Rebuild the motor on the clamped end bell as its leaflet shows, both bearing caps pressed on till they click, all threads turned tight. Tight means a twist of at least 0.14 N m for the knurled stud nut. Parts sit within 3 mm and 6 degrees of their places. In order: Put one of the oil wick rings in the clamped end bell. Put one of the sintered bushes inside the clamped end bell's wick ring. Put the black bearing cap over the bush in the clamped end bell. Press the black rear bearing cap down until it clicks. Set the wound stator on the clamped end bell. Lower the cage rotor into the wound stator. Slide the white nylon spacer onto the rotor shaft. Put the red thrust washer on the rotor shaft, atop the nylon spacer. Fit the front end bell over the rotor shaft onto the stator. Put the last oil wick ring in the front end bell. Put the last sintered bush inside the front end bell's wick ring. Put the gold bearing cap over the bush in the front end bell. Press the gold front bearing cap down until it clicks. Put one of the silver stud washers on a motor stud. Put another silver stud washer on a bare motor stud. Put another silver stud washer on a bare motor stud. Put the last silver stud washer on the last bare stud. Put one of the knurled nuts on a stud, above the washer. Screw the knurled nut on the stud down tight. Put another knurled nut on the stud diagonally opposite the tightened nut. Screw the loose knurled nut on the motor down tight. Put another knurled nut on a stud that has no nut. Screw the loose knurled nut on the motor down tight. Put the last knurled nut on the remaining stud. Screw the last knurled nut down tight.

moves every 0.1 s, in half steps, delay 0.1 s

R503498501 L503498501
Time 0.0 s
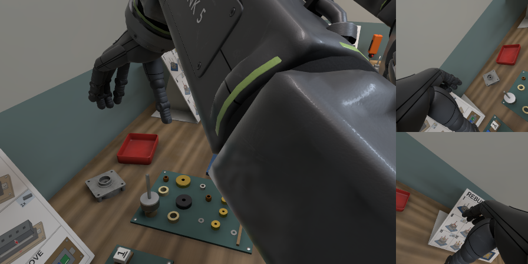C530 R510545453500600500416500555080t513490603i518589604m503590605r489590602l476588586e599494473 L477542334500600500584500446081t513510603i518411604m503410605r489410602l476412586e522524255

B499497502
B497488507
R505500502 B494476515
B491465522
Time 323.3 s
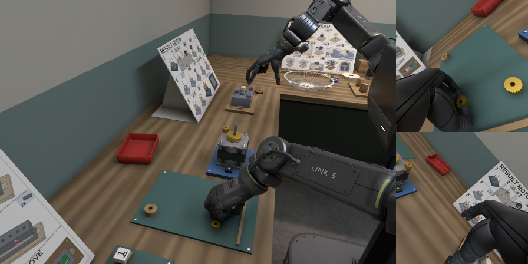C530 R555578465500600500400500510080t513489603i520588605m506590605r492534556l482533550e624523523 L514619356500600500600500499007t515475590i515449592m506463554r492467549l482467544e582555296

L505470509
L508456517m500499499r500499499l500499499
L516444538
L527434563
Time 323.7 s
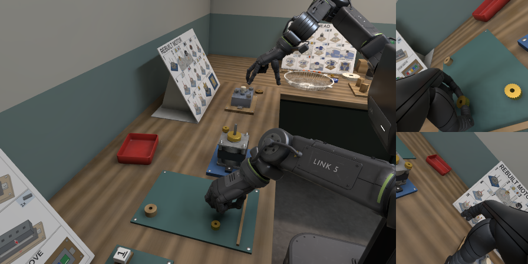C530 R555578465500600500400500510080t513489603i520588605m506590605r492534556l482533550e624523523 L515614357500600500600500499007t515475590i515449592m506462553r492466548l482466544e582555296

L535430588e456462537
L541434605t501493497r500499499e444452550
L546440614e437446564
L548444616e438434574
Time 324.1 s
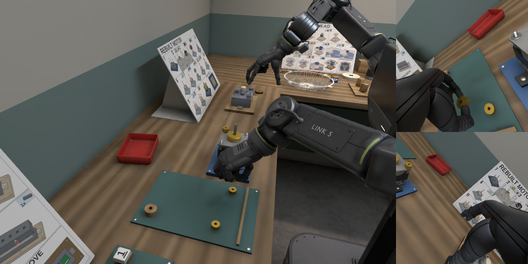C530 R555578465500600500400500510080t513489603i520588605m506590605r492534556l482533550e624523523 L520604371499600500600501499007t515475590i515449592m506462553r492465548l482465543e576549301

L545448609e445422583
L542458597r499499500e457414586
L534468580e469420579
L528478561e481434566
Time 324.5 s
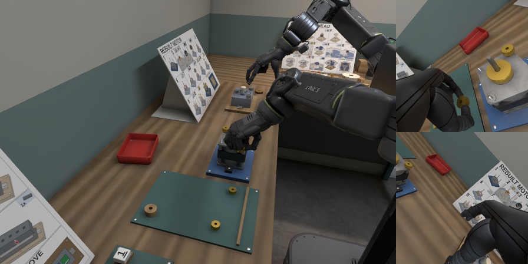C530 R555578465500600500400500510080t513489603i520588605m506590605r492534556l482533550e624523523 L527596389499600499600501499007t515475590i515449592m506462553r492465547l482465543e567538314

L519490544e487458549
L513500528
L508506517
L505506509502500498500
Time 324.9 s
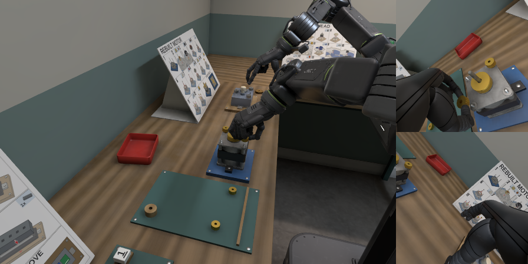C530 R555578465500600500400500510080t513489603i520588605m506590605r492534556l482533550e624523523 L530594396499600499600501499007t515475590i515449592m506462553r491464547l482465543e564529323

hold
hold
hold
hold
hold
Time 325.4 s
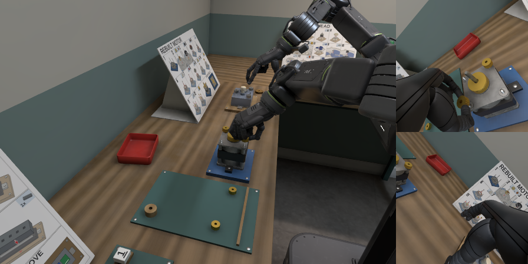C530 R555578465500600500400500510080t513489603i520588605m506590605r492534556l482533550e624523523 L530595397500600500600500499007t515475590i515449592m506462553r491464547l482465543e563529324

L502498498
L502498496
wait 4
L500504500
L500508500498500502500
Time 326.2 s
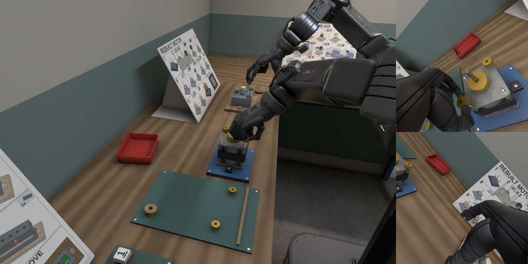C530 R555578465500600500400500510080t513489603i520588605m506590605r492534556l482533550e624523523 L530595397500600500600500499007t515475590i515449592m506462553r491464547l482465543e564529324

L500508500
L502508500
L502506500
L502506498
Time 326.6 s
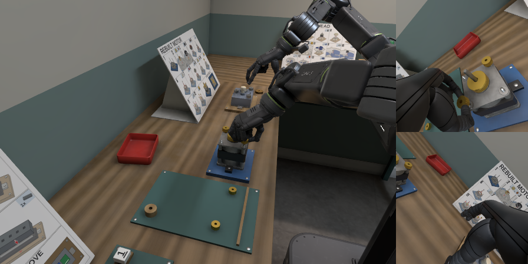C530 R555578465500600500400500510080t513489603i520588605m506590605r492534556l482533550e624523523 L530596397500600499600500499007t515475590i515449592m506462553r491464547l482465543e563530324

L502506498
L502506498
L502506500
L502504500
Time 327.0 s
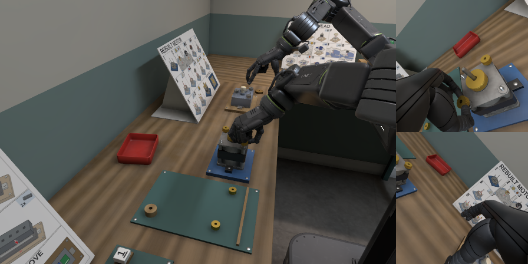C530 R555578465500600500400500510080t513489603i520588605m506590605r492534556l482533550e624523523 L530598397500600499600500499007t515475590i515449592m506462553r491464547l482465543e563530324

L502502500
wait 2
Lt500497499i501504498
Lt500500501i500501500
Lt500501500i500499500
Lt500502500i500498500
Lt500503500i500497500
Lt500504501i500497500
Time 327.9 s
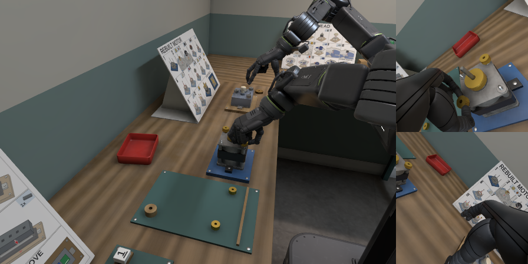C530 R555578465500600500400500510080t513489603i520588605m506590605r492534556l482533550e624523523 L530598397500600499600500499009t515477591i515447592m506462553r491464547l482465543e562531325

Lt499503500i499496500
Lt499501500i499496500m500501504r500501504l500501503
Lt499500499m500500505r500501503
Lm500500505r500501506l500501505
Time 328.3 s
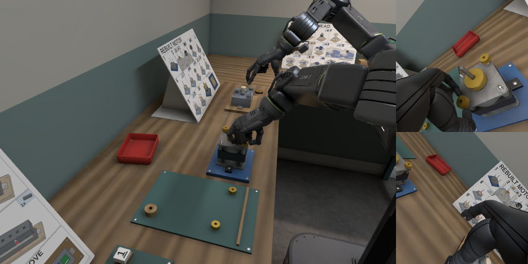C530 R555578465500600500400500510080t513489603i520588605m506590605r492534556l482533550e624523523 L530598397500600499600500499015t515480591i514443592m506462553r491464548l482466544e562531325

L505500494500494500500m499500505r500501504e502490504
L510500485500482500500m499501504r500501504l501501503e503480510
L516500478500470500500t501495500i501505500m500501504l501501502e506466517
L525502471500462500500r500500502e508460521
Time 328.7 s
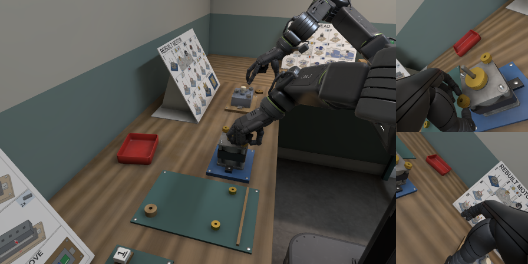C530 R555578465500600500400500510080t513489603i520588605m506590605r492534556l482533550e624523523 L530599395500600499600500504015t514480590i514442592m505463561r491466554l482467549e563528326

L537504478500460500500i501505500l500500501e506456535
L547504493500458500500t500498500i501505500e502450555
L539504512500466500500i500505500e498450570
L515502528500478500500t499499500i500505500e498454574
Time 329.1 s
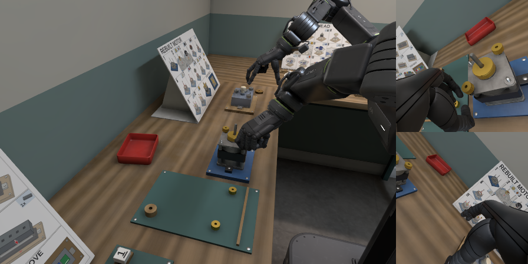C530 R555578465500600500400500510080t513489603i520588605m506590605r492534556l482533550e624523523 L535599392500600500597500524007t515475590i515447592m506463562r491466556l482468550e564523330

L487500527t499498500i500505500e500468558
L469500511t500497500i501505500
L458498497t500496500i501506499
L450498495t501496500i501505499
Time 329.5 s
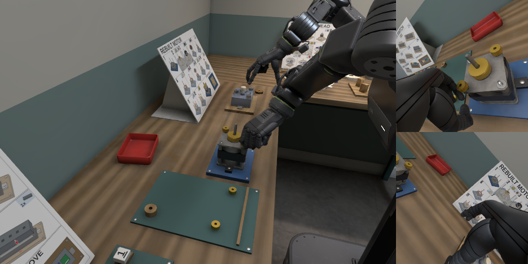C530 R555578465500600500400500510080t513489603i520588605m506590605r492534556l482533550e624523523 L536600395500600500594500534003t514473591i515453593m506463562r491466556l482467550e564517339

L444498498t500496500
L439498501t500496500
L466498494t502497498i501504498
L510498479t507487493i502510493m500500498r500500498l500499498e510498479
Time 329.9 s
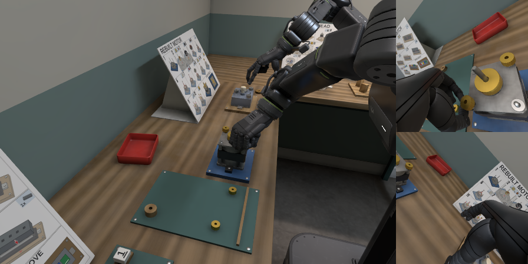C530 R555578465500600500400500510080t513489603i520588605m506590605r492534556l482533550e624523523 L526600394500600500594500533000t508472592i516457592m506463562r491466556l482467550e563519337

L554498482t508481488i503515488m500500497l501500498e516488482
L585498499t506481488i503514488r500500497l501500498e512482503
L576498520m500500497l501500498
L541498533m500500497r500500498l501500498
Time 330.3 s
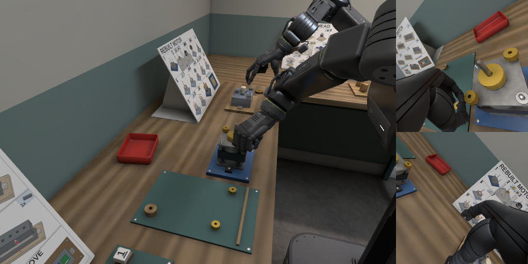C530 R554578465500600500400500510080t513489603i520588605m506590605r492534556l482533550e624523523 L532600392500600501594500533000t512467589i517460590m506463560r491466554l482467548e565517335

L499500528t506483489r500500498
L472500513t505487493i502510492m500500497r500500498l500500498
L458500499t504493497i501505496r500500498l500500498
L446502496t503498499i500500499m500500497r500500498
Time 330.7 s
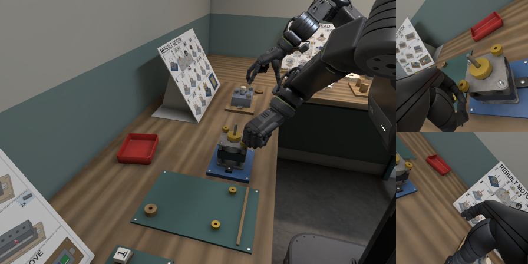C530 R555578465500600500400500510080t513489603i520588605m506590605r492534556l482533550e624523523 L535599395499600500594500534000t511466589i517460591m506463556r492466551l482467546e564517338

L442500498t503500500i500498500r500500498l500499498
L441498502m500499500r500499499l500499500
L466498496i501502499m500500502
L512498481t506491495i502506495r500499501l500500502e510494481
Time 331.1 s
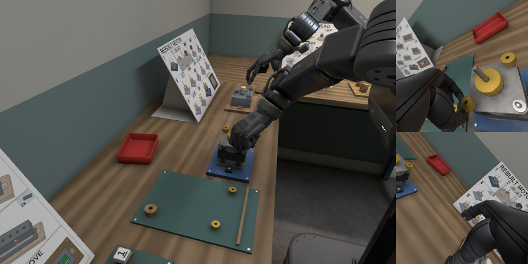C530 R554578465500600500400500510080t513489603i520588605m506590605r492534556l482533550e624523523 L527600394500600500594500533000t510468590i516459591m506463554r492466549l482466544e563519337

L556498482t508484490i503512490l500500501
L585498499t506482488i503513488m500500499r500499499l500499499
L576498518t506483489i504514488m500499498
L539498532m500500498r500499498
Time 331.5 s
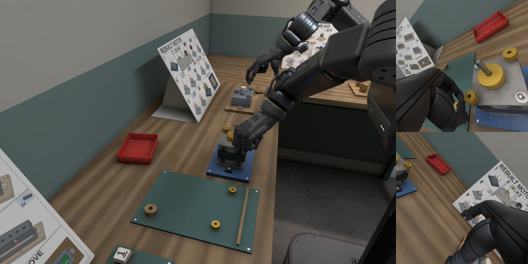C530 R555578466500600500400500510080t513489603i520588605m506590605r492534556l482533550e624523523 L532600392500600501594500533000t511466589i517460590m506463556r492465550l482466545e565517335

L499500528t506483489m500499498r500499498l500500499
L472500513t506488493i503511492m500500498l500499498
L458500499t505493496i502506495m500500498r500499498
L448502494t504504502i499494503m500499498e496508496
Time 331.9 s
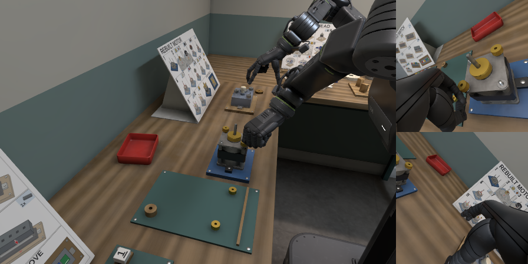C530 R555578465500600500400500510080t513489603i520588605m506590605r492534556l482533550e624523523 L536599395499600500594501534000t510462587i517464588m506462553r492464547l482465543e564517339

L440502495t504505503i500492504m500500502r500501502l501501502
L440500497t504503502i501497502m499501504r500502503l501502503
L454500497i500491504r500501504
L497502488m500500503l500501502
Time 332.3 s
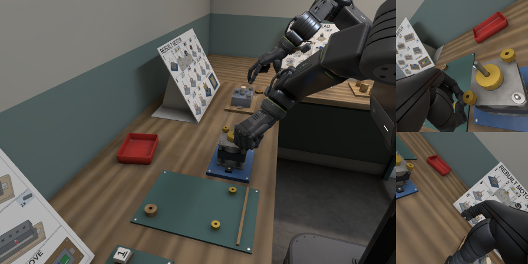C530 R555578464500600500400500510080t513489603i520588605m506590605r492534556l482533550e624523523 L527599393499600501594500533000t510466588i518462589m505463555r492465549l482466544e563519337

L554500484m500500502r500500501
L589496497t504492497i500505497e512484501
L586496509t503486492i502512491m500500499e506480521
L555500512t504483489i504515488m500500498r500500498l500499499e502486522
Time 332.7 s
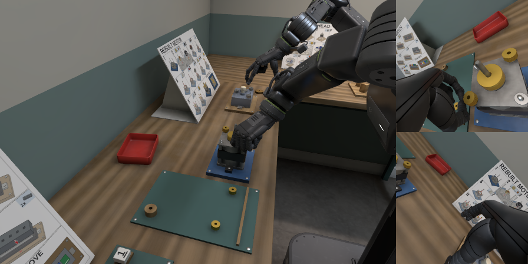C530 R555578465500600500400500510080t513489603i520588605m506590605r492534556l482533550e624523523 L534600392499600500594500533000t513466589i516458590m505463557r492465551l482466546e565517336

L525500507t503488492i504511492m500500498l501499498
Lt503493496i503507496m500500498
Lt502498499i502502499m500500498r500499498l500499498
Lt501501500i501499500m500500498
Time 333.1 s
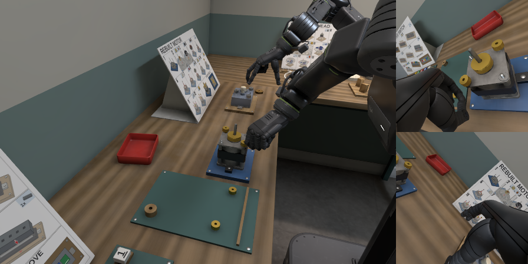C530 R554578466500600500400500510080t513489603i520588605m506590605r492534556l482533550e624523523 L539600394500600500594500533000t512466589i516458590m505463555r492465549l482466544e565516337

Lm500499500r499499499
Lm500500502r499500501l500501501
L495500508t501497498i501503498m500500503r500501503l501501502
L486500521t502490494i502510494
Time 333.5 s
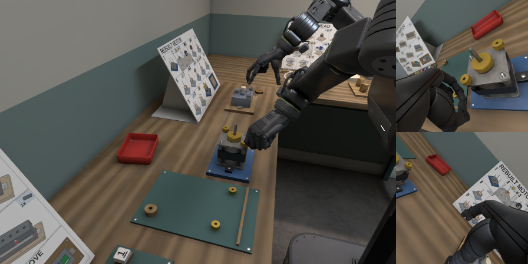C530 R555578465500600500400500510080t513489603i520588605m506590605r492534556l482533550e624523523 L539600393500600500594500533000t513467589i517457590m505463554r491464548l482465543e565516337

L474500521t503484489i503515489m500499500r500500501
L462500512t502488493i502509493m500500498r500499498l500500498
L456500499t502493496i502505496
L448502494t502498499i502500499m500500498
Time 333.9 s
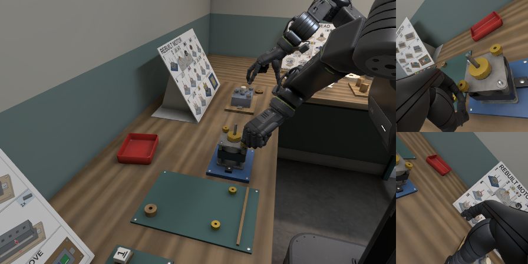C530 R555578465500600500400500510080t513489603i520588605m506590605r492534556l482533550e624523523 L536600395500600500594500534000t512466588i516459590m505462555r492465550l482466545e564516339

L444500498t502501501i502498501m500500498r500499498l500499499
L441498502m500499500r499500500l500500501
L466498496t502497499i501506497m500500502r500501502l500500502
L514498481t505488494i501509494e510496481
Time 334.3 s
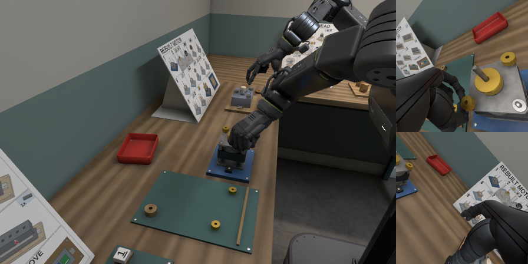C530 R554578465500600500400500510080t513489603i520588605m506590605r492534556l482533550e624523523 L527600394500600500594500533000t510468589i518458590m505463553r492464547l482465543e563519337

L556498482t508481488i503514489r500500501e516486484
L585498497m500500499r500499499l500500499
L575498518t507485490i504512490r500499498
L539498532t506496499i501502499
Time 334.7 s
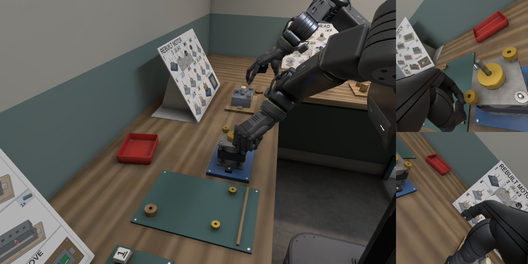C530 R555578465500600500400500510080t513489603i520588605m506590605r492534556l482533550e624523523 L534600392499600500594500533000t510461586i518464586m506463555r492464549l482466544e565517336

L499500530t505497500i500501501m500500501r500501500l501500500
L472500513t504500501i500498502m500499498r500499498l500499499
L458500499t504502501i500497502m500500498l500499498
L444502496t504503502i500494503m500499498r500499499l500499499
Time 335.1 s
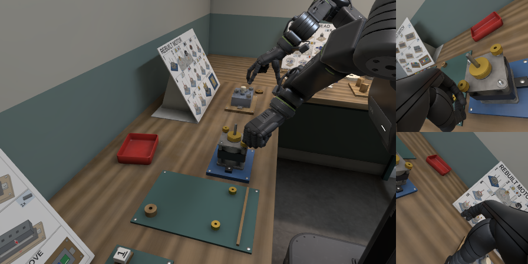C530 R555578465500600500400500510080t513489603i520588605m506590605r492534556l482533550e624523523 L536600395500600500594500534000t510463587i517464588m506463554r492464548l482465543e564517339

L436502501t504503502i500493503m500501502r500501502l501501502
L439500501m500501505r500502504l501502504e496508500
L458498499i501492504r500502504e498502500
L505500487t504501501e507496487
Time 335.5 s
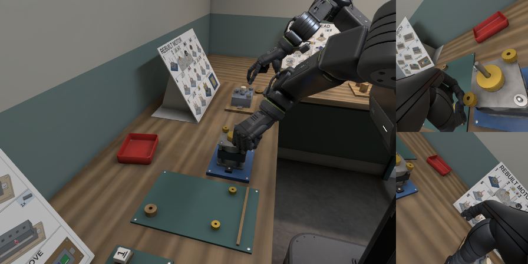C530 R555578464500600500400500509080t513489603i520588605m506590605r492534556l482533550e624523523 L528600393500600501594500533000t509466588i517462589m506463554r492464549l482466544e563519336

L556498482t505496498i501502498m500500502l500500501e514490479
L587498495t506487493i502509493m500500501e512484503
L579498516t504483489i502514489m500500498r500499499l500499499e501486526
L539500532t503487493i502511493r500500498l500499498
